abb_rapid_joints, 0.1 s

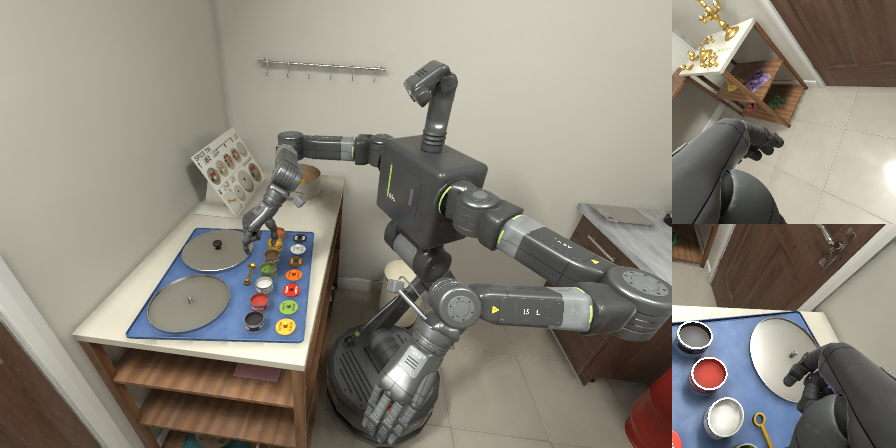R joints 87 37 -85 111 55 -77 65, 490 -84 167, 0 0 -100, 98 21 0, 45, tips 15 6 124, 15 88 125, 6 44 74, -10 40 66, -21 39 60. L joints 83 97 -82 124 62 -65 53, 378 453 166, 0 0 -100, -94 -34 0, 96, tips 15 12 123, 21 -106 124, 4 -106 125, -13 -107 122, -28 -104 102. Torso joints 330. Base. Camera 620 681 747, -37 -75 -55, -91 41 5
T_ROB_R: MoveAbsJ [87.2,37.2,-85.1,111.2,55.1,-76.7,64.8], vmax, fine, tool0;
T_ROB_R: g_MoveTo 44.6;
T_ROB_R: Set_thumb [14.8,6.1,124.0];
T_ROB_R: Set_index [15.0,87.8,125.0];
T_ROB_R: Set_middle [6.2,43.7,74.5];
T_ROB_R: Set_ring [-9.7,40.2,65.8];
T_ROB_R: Set_little [-21.4,39.3,59.6];
T_ROB_L: MoveAbsJ [82.6,97.0,-82.0,123.8,61.9,-64.8,53.5], vmax, fine, tool0;
T_ROB_L: g_MoveTo 96.0;
T_ROB_L: Set_thumb [15.1,12.0,123.1];
T_ROB_L: Set_index [21.1,-105.7,124.2];
T_ROB_L: Set_middle [4.0,-106.2,125.3];
T_ROB_L: Set_ring [-12.5,-106.9,121.6];
T_ROB_L: Set_little [-28.1,-104.4,102.2];
Set_torso [330.2];
Set_base [0.0,0.0,0.0];

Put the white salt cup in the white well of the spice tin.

T_ROB_R: MoveAbsJ [82.8,34.6,-88.9,108.5,49.3,-71.4,66.1], vmax, fine, tool0;
T_ROB_R: g_MoveTo 45.5;
T_ROB_R: Set_thumb [14.8,5.4,123.9];
T_ROB_R: Set_index [15.0,88.3,124.9];
T_ROB_R: Set_middle [6.2,43.7,74.7];
T_ROB_R: Set_little [-20.9,39.1,58.8];
T_ROB_L: MoveAbsJ [82.9,97.0,-81.6,124.0,62.3,-65.3,53.3], vmax, fine, tool0;
Set_torso [327.8];
